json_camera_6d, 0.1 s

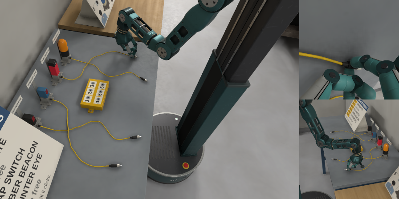R -103 -257 1224, 31 67 68, 90 3 -43, 20, tips 0 29 107, 10 6 150, -11 7 151. Base. Camera 856, 12 -59 -80
{"arm": {"position": [-0.103, -0.257, 1.224], "rotation": [0.311, -0.742, 0.594, 0.900, 0.029, -0.435], "gripper": 0.020, "thumb": [0.000, 0.029, 0.107], "index": [0.010, 0.006, 0.150], "middle": [-0.011, 0.007, 0.151]}, "base": [0.000, 0.000, 0.000]}

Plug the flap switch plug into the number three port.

{"arm": {"position": [-0.103, -0.259, 1.220], "rotation": [0.310, -0.741, 0.596, 0.903, 0.034, -0.428], "gripper": 0.005, "thumb": [0.000, 0.029, 0.107], "index": [-0.007, -0.004, 0.138], "middle": [0.006, -0.003, 0.140]}, "base": [0.000, 0.000, 0.000]}
